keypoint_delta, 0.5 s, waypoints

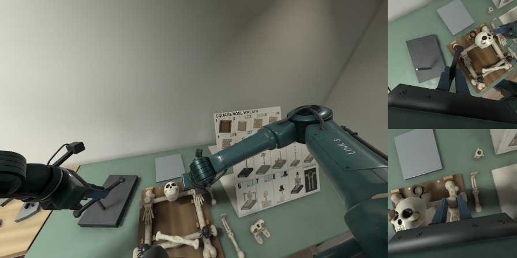R 5 481 317, -9 91 39, 97 0 23, 24. L -271 361 214, 24 89 39, 86 -1 -51, 15. Base. Camera 571, 0 55 84, 100 0 0

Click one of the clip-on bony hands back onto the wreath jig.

R500519498523499507477498496 L500500500487499507513499492 B500500500
